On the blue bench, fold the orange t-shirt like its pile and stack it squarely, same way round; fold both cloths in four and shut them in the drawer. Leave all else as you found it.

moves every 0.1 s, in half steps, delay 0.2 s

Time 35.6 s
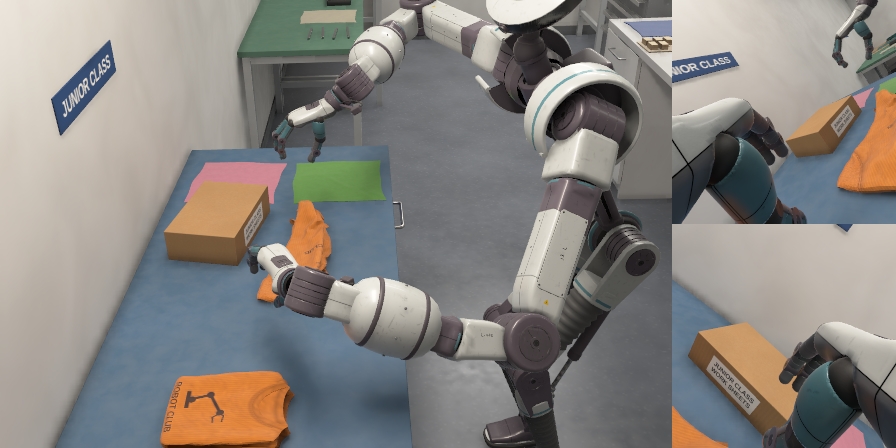C529 R468711726474597497404474488060t521518653i530598654m506598655e562644832 L458723590469582548544557431070t521487654i530397655m506397655e587733545

R500500500 L502500510496504498500t500497500i500503500m500504500
L502500522492508498500t500493500i500507500m500507500
L502502535488514498500t500490500i500510500m500510500
L502506544484518496500t500489500i500511500m500510500
L502510548481520492500t500492500i500505500m500505500
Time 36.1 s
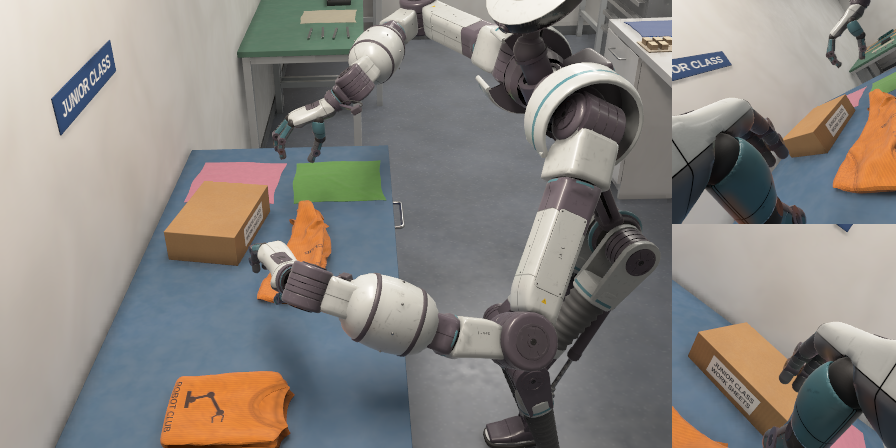C529 R468711726474597497404474488060t521518653i530598654m506598655e562644831 L458724594473585545540553425058t521482654i530403655m506403655e584732545

L502512547481520492500t500497500i500504500m500504500
L502516544482520495500t500501500m500501500
L503520542482520495500t500496499i500505499m500503499
L504522543482520495500t500499500i500501500m500501500
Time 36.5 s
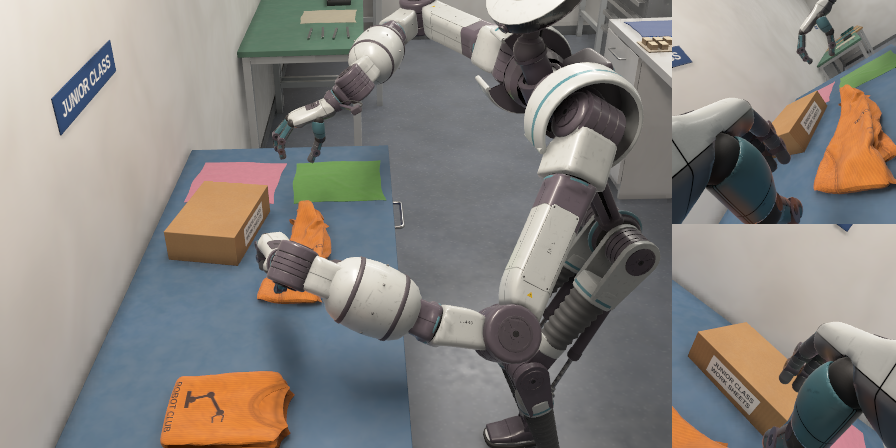C529 R468711726474597497404474488060t521518653i530598654m506598655e562644831 L459727604482591537530541414045t521475654i530410655m506410655e576728546

L504524543482520495500t500498500
L503528542481522492500
L502530539481520492500
L503532538482520495500
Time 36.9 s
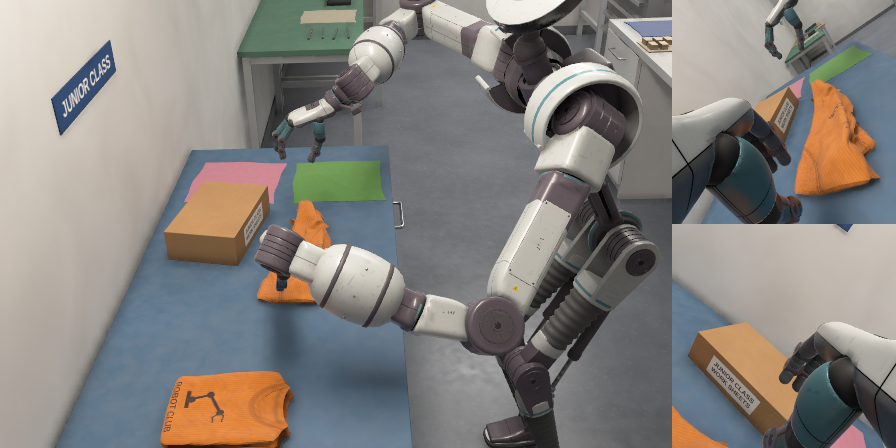C529 R468711726474597497404474488060t521518653i530598654m506598655e562644831 L460732611489595528520529406042t521473653i530411655m506411654e570726548

L504534539482520495500
L505534537482520495500
L505540537480520494500
L504548539482518495500
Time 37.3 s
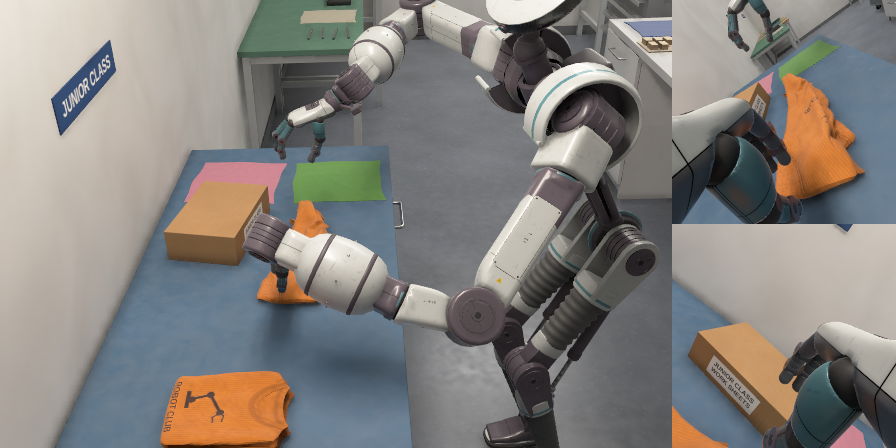C529 R468711726474597497404474488060t521518653i530598654m506598655e562644831 L461740619497599514505514401042t521473653i530411655m506411654e561723554

L504558536483514498500
L504560527487510500500
L505554516490508502500
L503542506
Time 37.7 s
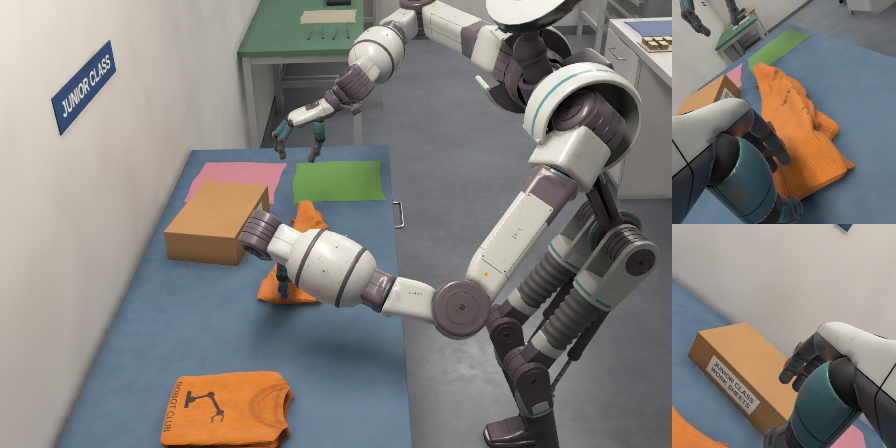C529 R468711726474597497404474488060t521518653i530598654m506598655e562644831 L462750626500600503495503400042t521473653i530411655m506411654e557723558

L501530503
L500516500500500500500
hold
hold
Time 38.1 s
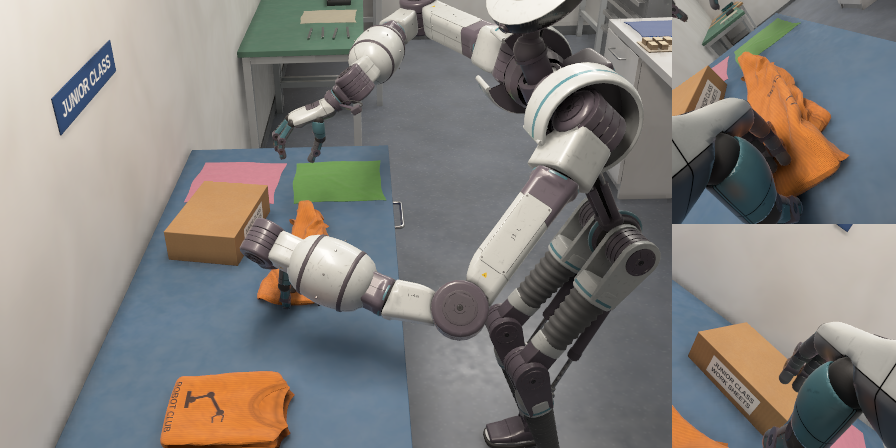C529 R468711726474596497404474488060t521518653i530598654m506598655e562644831 L463758627500600500492500400041t521473653i530411655m506411654e557725561

hold
L498512499m500499500
L500518500
L500518500i500499500
hold
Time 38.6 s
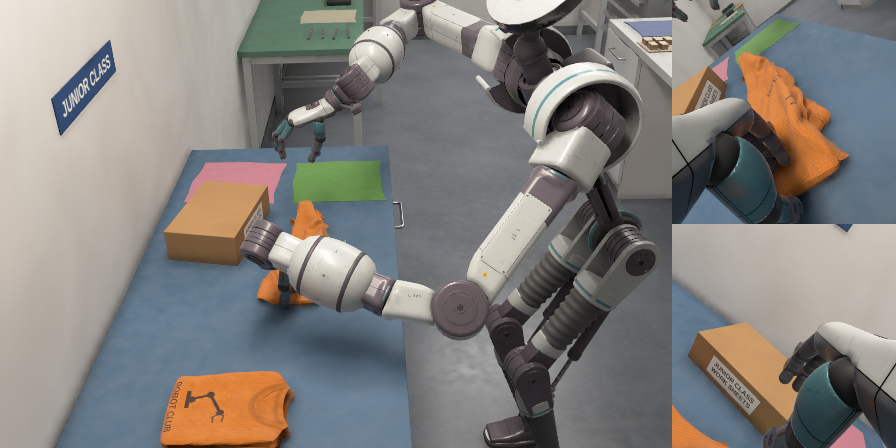C529 R469711726474596497404474488060t521518653i530598654m506598655e562644832 L463758627500600501492501400041t521473653i530412655m506412654e557725561

Li501498500m499498501
hold
Li500497501
Li500497501m500497502
hold
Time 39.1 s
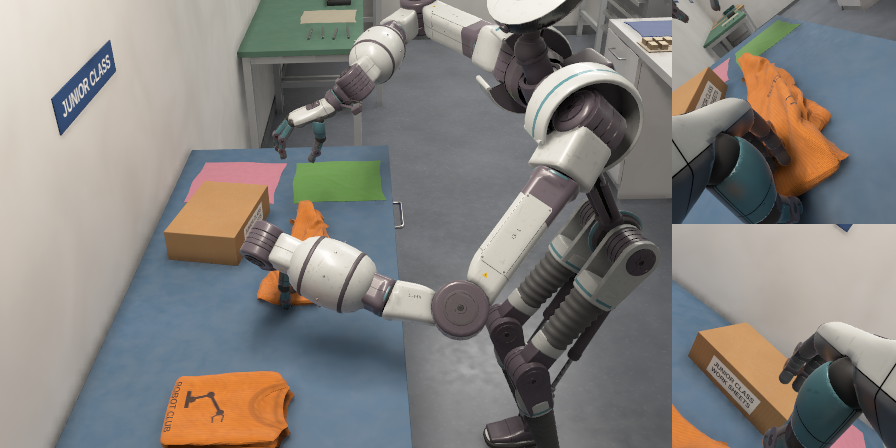C529 R469711726474596497404474488060t521518653i530598654m506598655e562644832 L463758627499600501492501400041t521473653i530412654m505412654e558725561

hold
L501514498t500498500m500499501
L501510498t500495500i500502501m500504501
Lt500494500i500503501m500505500
Lt500495500i500504501m500506500
Lt500495500i500505500m500506500
L499512497t500496500i500506500m500506500
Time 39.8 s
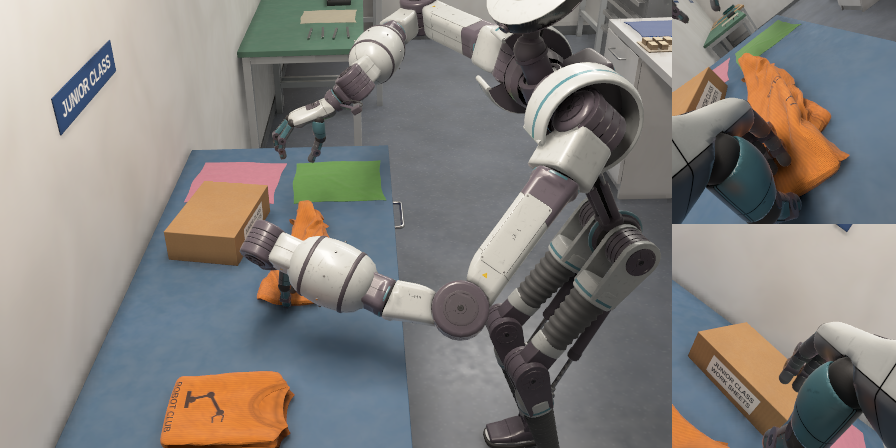C529 R469711726474596497404474488060t521518653i530598654m506598655e562644832 L463758627499600501492501400034t521468653i530413655m506415655e558725561

Lt500496500i500507500m500506500
Lt500495500i500506500m500506500
Lt500495500i500506500m500506500
Lt500495500i500507500m500506500
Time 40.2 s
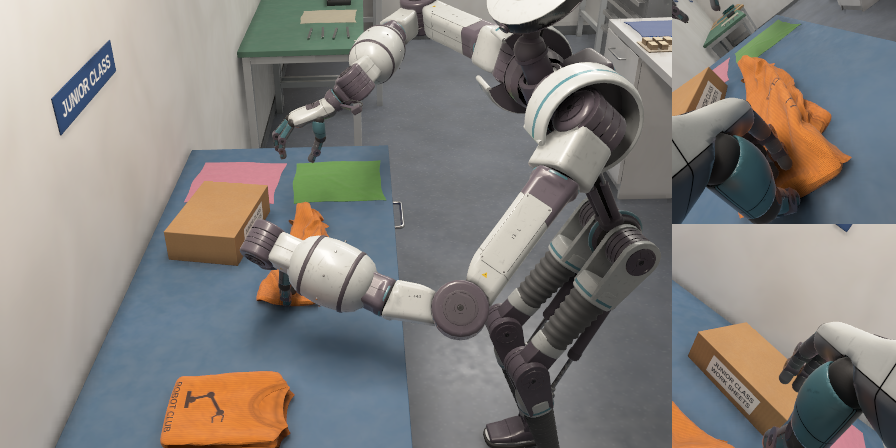C529 R469711726474596497404474488060t521518653i530598654m506598655e562644832 L463758627499600501492501400023t522463653i530419655m506421655e557725561

Lt500495500i500506500m500506500
Lt500495500i500507500m500506500
Lt499495500m500506500
Lt499494500i500501500m500506500
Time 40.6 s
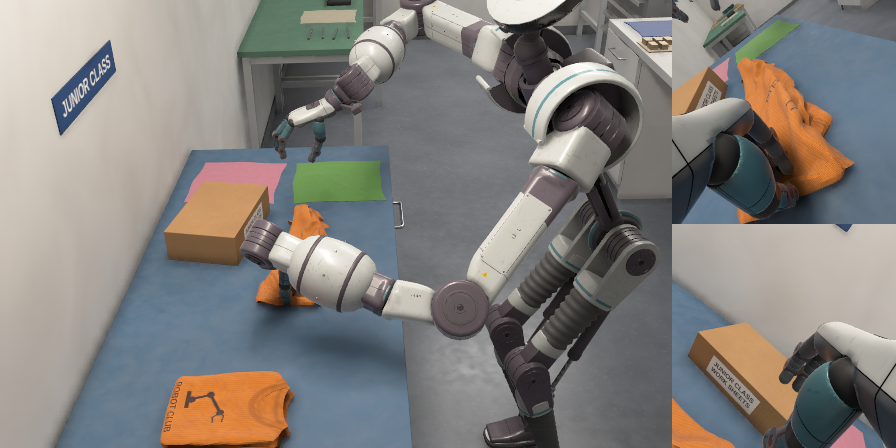C529 R469711726474596497404474488060t521518653i530598654m506598655e562644832 L463758627499600501492501400009t522457654i529427655m506429655e557725561

Lt499494499i500499499m500506499
Lt500493499m500506499
Lt500493499m500506499
hold
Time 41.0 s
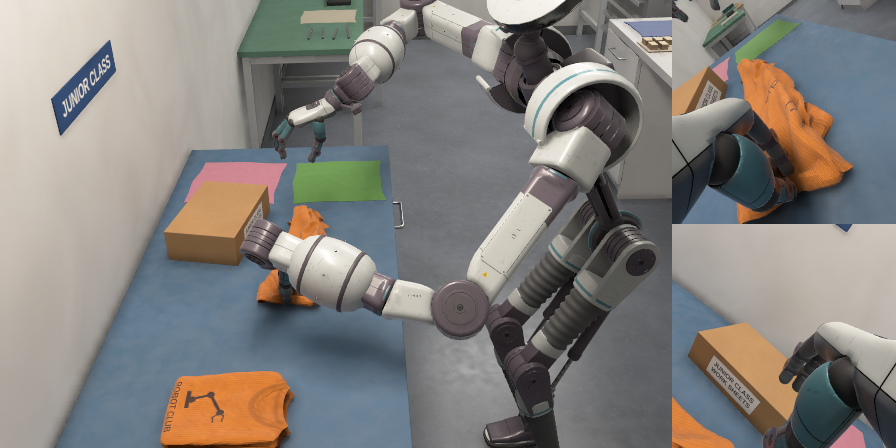C529 R469711726474596497404474488060t521518653i530598654m506598655e562644832 L463758627500600501492501400002t521453654i529428655m506435655e557725561

Lt500493498i500504499m500502499
Lt501483494i500511497m501506497
Lt502474489i500517494m501509495
Lt502474489i500516494m501510495
hold
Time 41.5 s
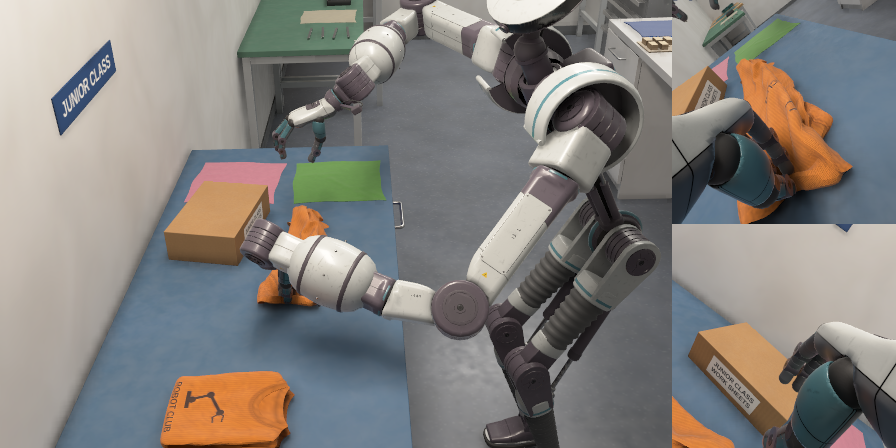C529 R469711726474596497404474488060t521518653i530598654m506598655e562644832 L463758627499600500492500400000t522449653i530429654m506437655e557725561

Lt502475489
hold
L501506498
L501494498
L500476500
L499454502500496500500m501508496
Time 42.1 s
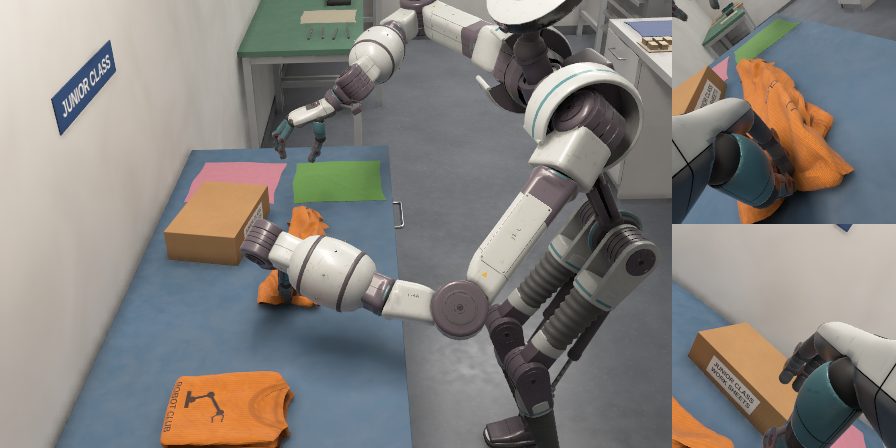C529 R468711726474597497404474488060t521518653i530598654m506598655e562644832 L463757627500600500492500400000t523448653i530430654m506438654e557725561

L500436504503492499500
L501430503506484501500
L501434503509480500500
L502442501509480500500
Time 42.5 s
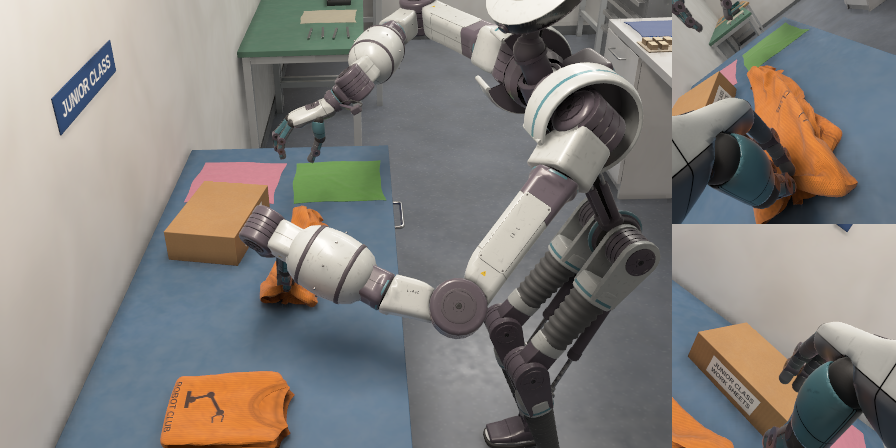C529 R468711726474597497404474488060t521518653i530598654m506598655e562644832 L463747628500600501496501400000t523448653i531430654m506438654e556723560

L502452501507482499500
L502464501507486499500
L501476503504492500500e505494491
L502488501
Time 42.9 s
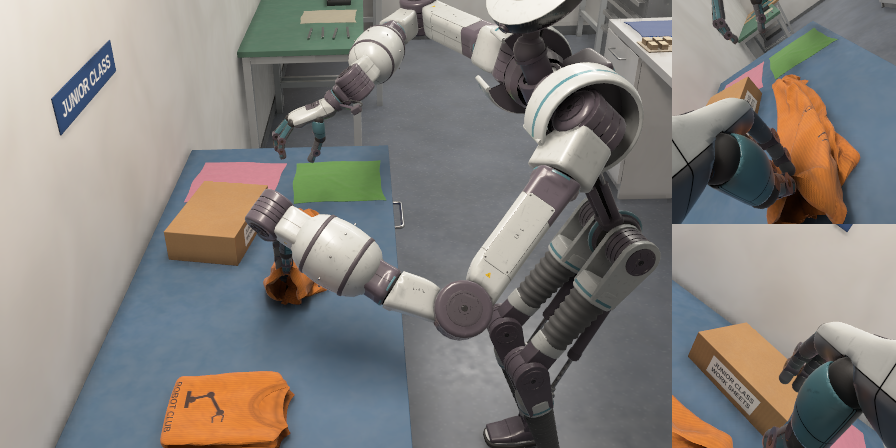C529 R468711726474597497404474488060t521518653i530598654m506598655e562644832 L463736628499600507510507401000t523448653i531430654m506438654e558722557

L500496500
hold
hold
hold
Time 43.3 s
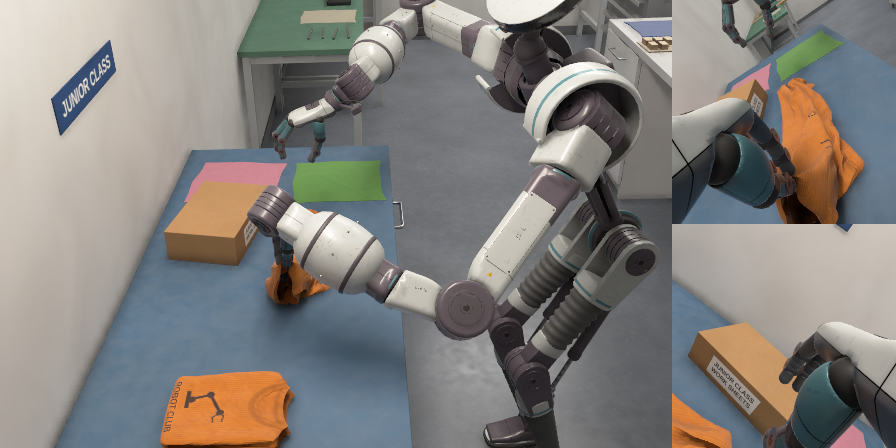C529 R468711726474597497404474488060t521518653i530598654m506598655e562644831 L463733628499600508512508401000t523448653i531430654m506438654e558721556

hold
hold
hold
hold
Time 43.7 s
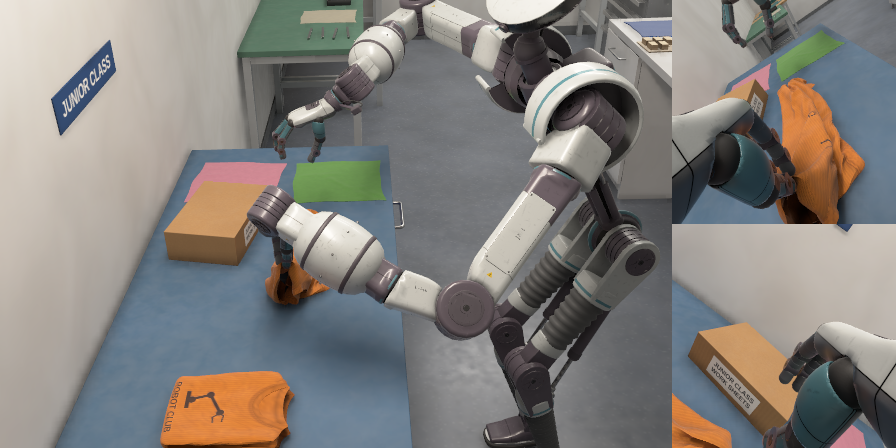C529 R468711726474597497404474488060t521518653i530598654m506598655e562644831 L463733628499600508512508401000t523448653i531430654m506438654e558721556

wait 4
L501484503504494502500
L501468503505488503500
L503446504510482503500
L503434506512478504500
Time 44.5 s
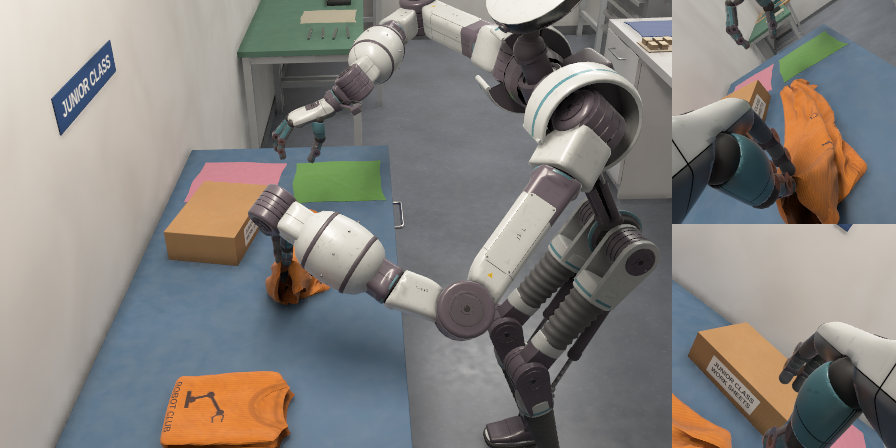C529 R468711726474597497404474488060t521518653i530598654m506598655e562644831 L463731629498600509515510402000t523448653i531430654m506438654e558721556

L503426506511476506500
L503426506511476506500
L504426505513474505500
L504428505513474505500
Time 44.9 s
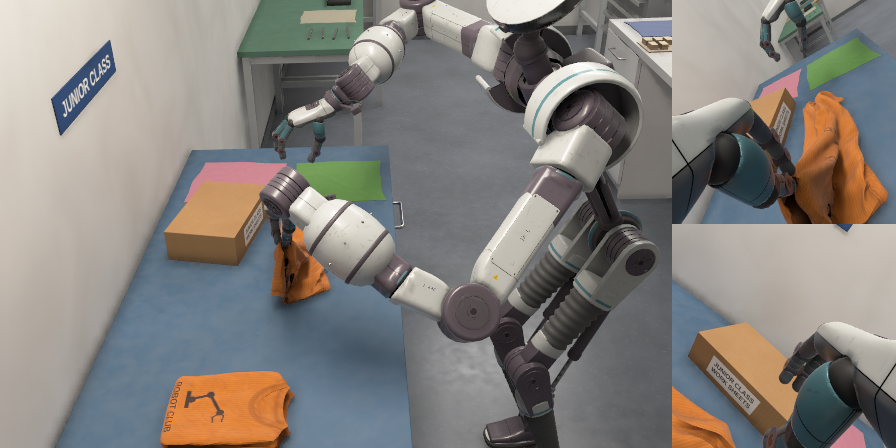C529 R468711726474597497404474488060t521518653i530598654m506598655e562644832 L464717630492598516530517406000t523448653i531430654m506438654e560721554

L505426503513476505500
L506424501512476507500
L506426501512474507500
L504426500511474506500
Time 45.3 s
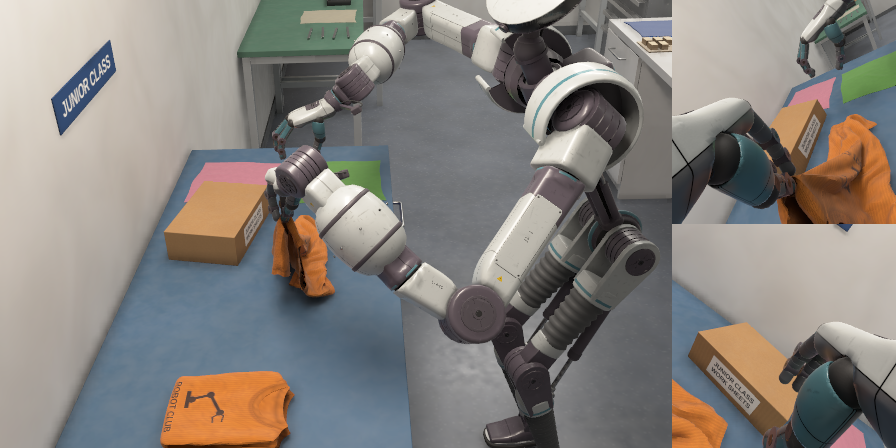C529 R468711726474597497404474488060t521518653i530598654m506598655e562644832 L464701631486596523546527415000t523448653i531430654m506438654e562720551

L506426501511478508500
L507424499511480513500
L510424498510480515500
L508422498510478515500
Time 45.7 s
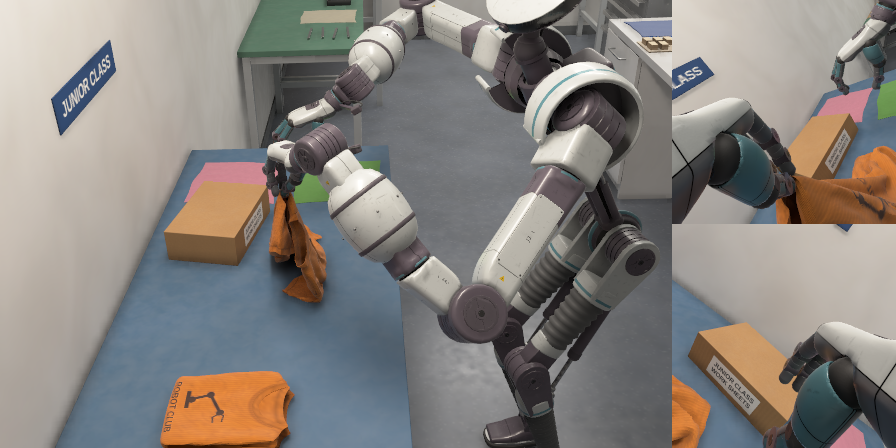C529 R468711726474597497404474488060t521518653i530598654m506598655e562644832 L465685632476593527558536427000t523448653i531430654m506438654e562719550

L508424498512478515500e495500504
L509426496511480517500e494502506
L512426495509480516500e491498504
L510424494509480516500
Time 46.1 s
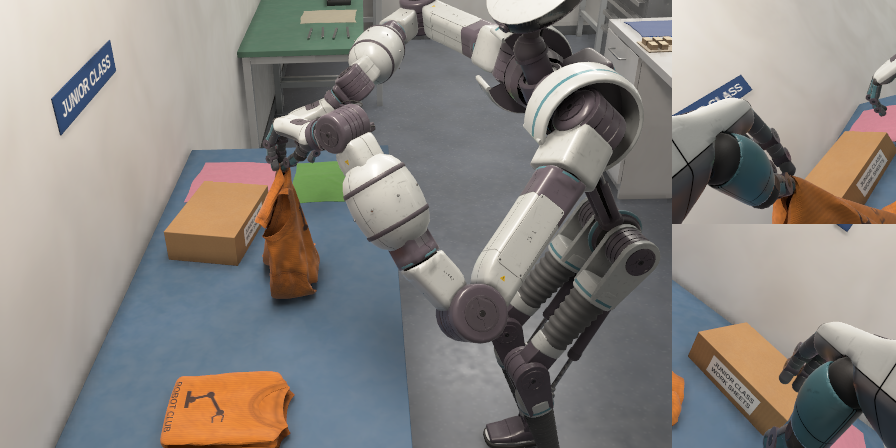C529 R468711726474597497404474488060t521518653i530598654m506598655e562644831 L466668631462587530564549441000t523448653i531430654m506438654e561718549

L510426494510480515500
L511426492510480515500
L512426490509480516500
L512426490509480516500
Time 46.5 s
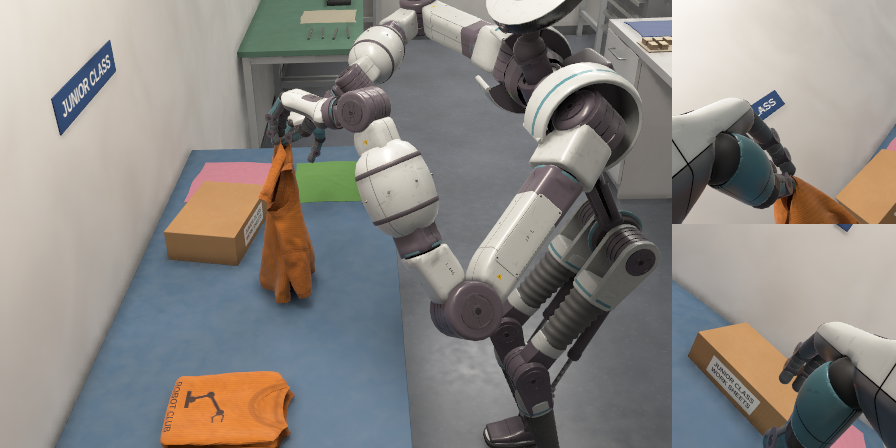C529 R468711726474597497404474488060t521518653i530598654m506598655e562644832 L468652630448580530566560454000t523448653i531430654m506438654e559716550

L511428492510480515500
L512426490510480515500
L512434490509482514500
L509442491507484513500e475488516
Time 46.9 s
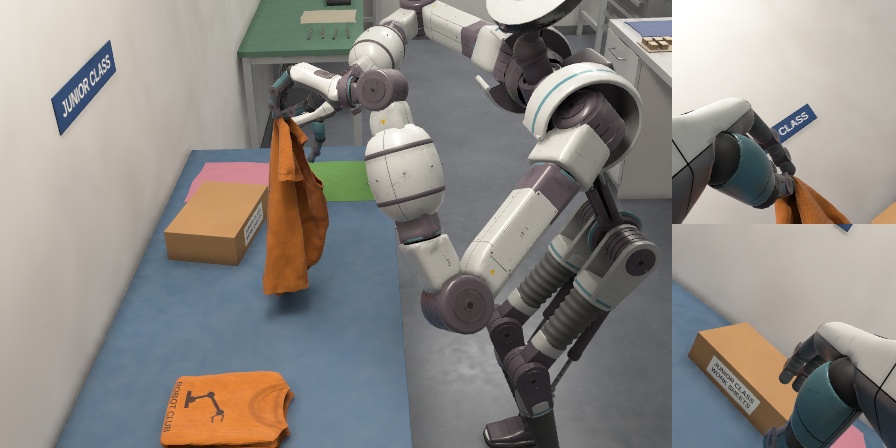C529 R468711726474597497404474488060t521518653i530598654m506598655e562644832 L470634627434571527564571471000t523448653i531430654m506438654e553712553

L506456492506488510500
L505470496503492506500
L502486496
L500496500501498503500
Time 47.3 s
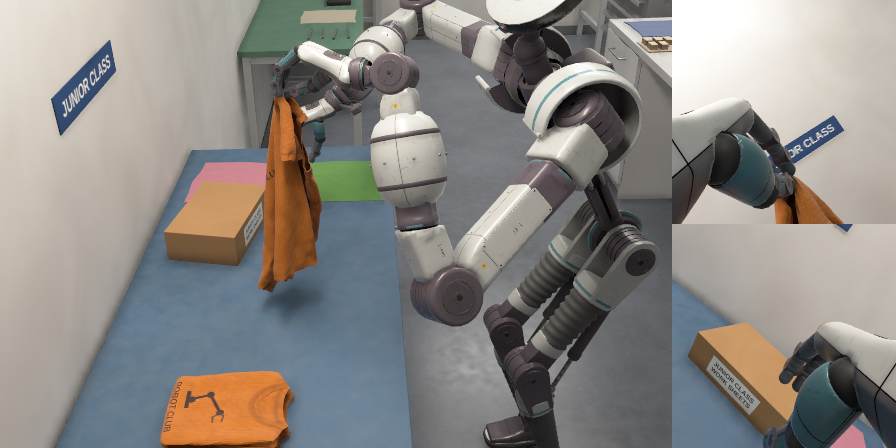C529 R468711726474597497404474488060t521518653i530598654m506598655e562644832 L471625625428565524562576479000t523448653i531430654m506439654e549710555

L500500500
hold
hold
hold
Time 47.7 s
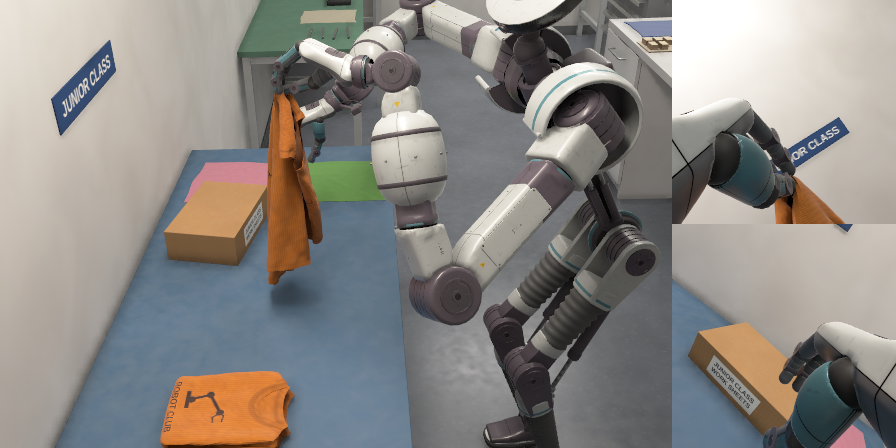C529 R468711726474597497404474488060t521518653i530598654m506598655e562644832 L472624625427564523561577480000t523448653i531430654m506439654e549710555

hold
hold
hold
hold
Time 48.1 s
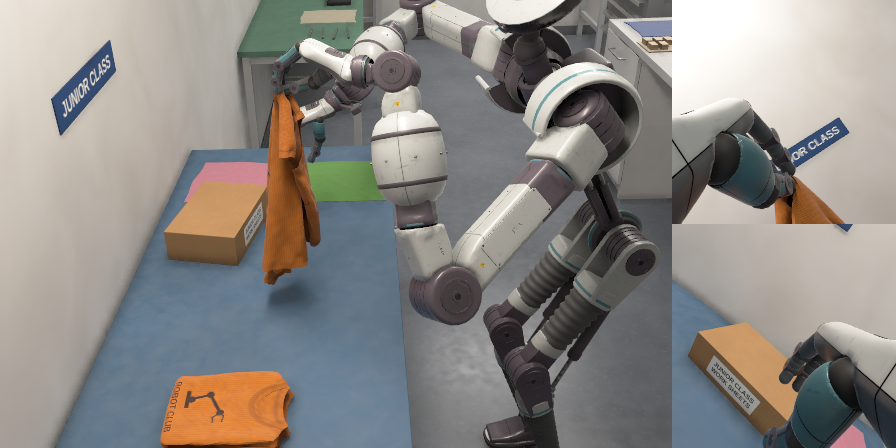C529 R468711726474597497404474488060t521518653i530598654m506598655e562644832 L472624625427564523561577480000t523448653i531430654m506439654e549710555

hold
hold
hold
hold
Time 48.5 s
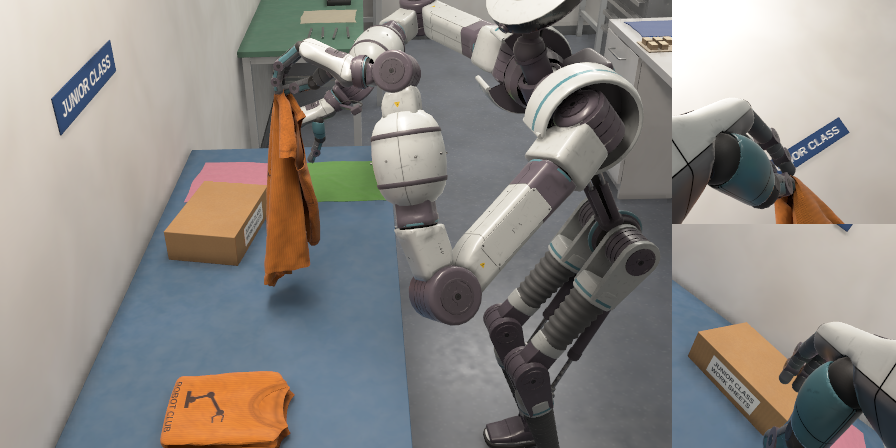C529 R468711726474597497404474488060t521518653i530598654m506598655e562644832 L472624625427564523561577480000t523448653i531430654m506439654e549710555

hold
hold
hold
hold
